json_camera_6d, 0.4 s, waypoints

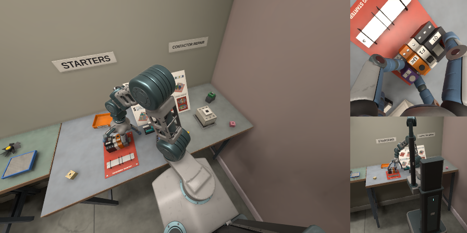R -316 122 708, -21 67 71, -39 -73 56, 31, tips 0 -24 156, 98 0 155, 0 26 157, -99 0 156. Base. Camera 697, 0 -63 -78
{"arm": {"position": [-0.316, 0.122, 0.708], "rotation": [-0.897, 0.158, -0.413, -0.389, -0.728, 0.565], "gripper": 0.031, "thumb": [0.000, -0.024, 0.156], "index": [0.098, 0.000, 0.155], "middle": [0.000, 0.026, 0.157], "ring": [-0.099, 0.000, 0.156]}, "base": [0.000, 0.000, 0.000]}

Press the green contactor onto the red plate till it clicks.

{"arm": {"position": [-0.314, 0.114, 0.699], "rotation": [-0.897, 0.158, -0.413, -0.388, -0.728, 0.565], "gripper": 0.042, "thumb": [0.000, -0.032, 0.157], "index": [0.121, 0.000, 0.140], "middle": [0.000, 0.032, 0.157], "ring": [-0.120, 0.000, 0.142]}, "base": [0.000, 0.000, 0.000]}
